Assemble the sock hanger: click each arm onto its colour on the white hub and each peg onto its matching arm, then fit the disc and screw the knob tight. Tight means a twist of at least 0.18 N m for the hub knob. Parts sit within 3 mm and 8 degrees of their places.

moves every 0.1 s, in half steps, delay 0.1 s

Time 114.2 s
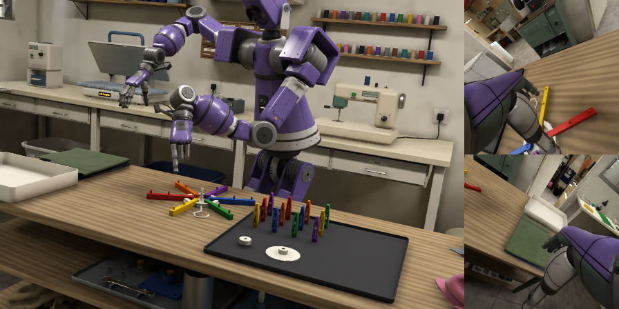C513 R409568741500600500444500417096t515488623i521606624m504606625r487607622e459478810 L465595616505600501490499599070t515511623i515395624m507457578r490460566e529573657

hold
hold
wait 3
L504486499500508500500t500491502i500509502
L513474498500518500500t500485502i500515502
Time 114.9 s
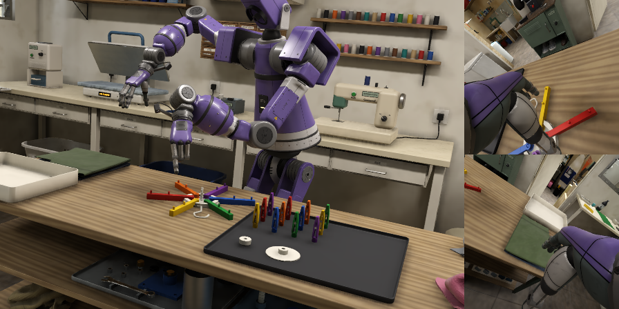C513 R409568741500600500444500417096t515488623i521606624m504606625r487607622e459478810 L465595616505600501490499600071t515512623i515395624m506457575r490460566e529573657

L523476494500532500500t500484501i500516501
L534484492500544500500t500489500i500511500
L538492490500554502500t500490500i500510500
L542498489500560502500t500488500i500511500e585516464
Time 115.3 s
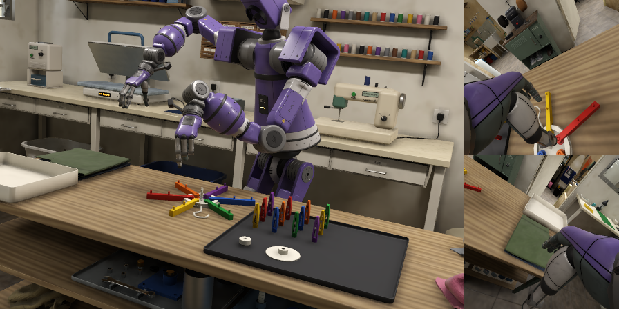C513 R409568741500600500444500417096t515488623i521606624m504606625r487607622e459478811 L471590615504600500517499599044t515494625i515414626m506457575r490460566e537576654

L544500489500562500500t500488500i500511500
L542500489502560500500t500490500i500505500
L542500489502562500500t500498500i500505500
L542500489502560500500t500498500
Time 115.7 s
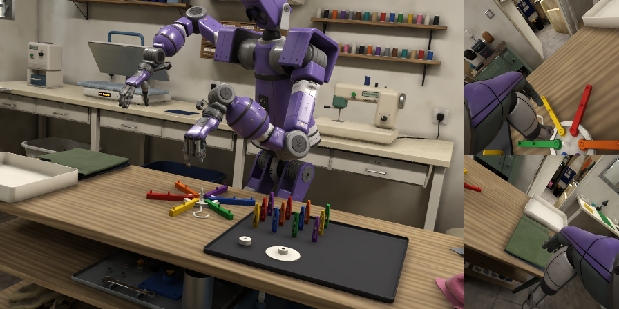C513 R409568741500600500444500417096t515488623i521606624m504606625r487607622e459478810 L480590612503600498559499581025t515480625i515425626m506457575r490460566e556578647

L545500487502562500500t500498499i500505499m500500499
L543500487502560500500t501490498i501511498m500500497r500500498
L543500487502560500500t500498500i500502500m500499500r500500501
L542500489502560500500t500501501i500497501m500500501r500500501
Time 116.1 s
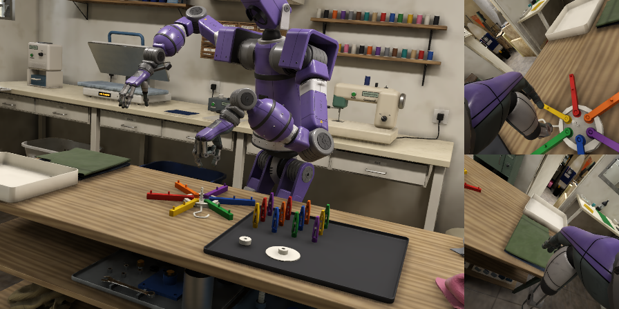C513 R409568741500600500444500417096t515488623i521606624m504606625r487607622e459478811 L489590610502600497589499546015t515475624i516433624m506457573r490460565e573575639

L545502487502562500500
L543502487502562500500
L545502487502562500500
L543500487502562500500
